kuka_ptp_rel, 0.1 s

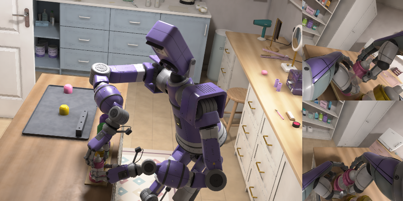R joints 119 12 -103 102 53 -74 92, 505 84 101, 1 1 -100, 99 14 1, 52, tips 11 12 124, 26 78 126, 7 80 125, -10 43 55. L joints 24 37 -26 120 0 -27 112, 502 89 58, 45 -84 -31, -88 -48 1, 55, tips 14 -11 124, 24 -81 126, 7 -82 126, -10 -43 56. Torso joints 439. Base. Camera 1104 1381 1155, -48 -75 -46, -86 50 10

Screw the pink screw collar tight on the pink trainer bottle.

R: PTP_REL {A1 0.96, A2 0.31, A3 1.03, A4 0.41, A5 1.27, A6 -0.77, A7 -0.70}
R: GRIP(69.6)
R: SET_thumb({thumb_x 1.3, thumb_y -2.0, thumb_z 0.0})
R: SET_index({index_x -1.0, index_y 3.9, index_z 0.0})
R: SET_middle({middle_x 0.0, middle_y 3.9, middle_z 0.0})
R: SET_ring({ring_x 0.0, ring_y -0.5, ring_z 2.0})
L: PTP_REL {A1 -1.30, A2 1.53, A3 1.20, A4 1.26, A5 0.69, A6 0.33, A7 0.37}
L: GRIP(73.7)
L: SET_thumb({thumb_x 0.5, thumb_y 4.5, thumb_z 0.0})
L: SET_index({index_x -0.5, index_y -5.4, index_z -0.5})
L: SET_middle({middle_x 0.0, middle_y -4.9, middle_z -0.5})
L: SET_ring({ring_x 0.0, ring_y 1.1, ring_z 2.6})
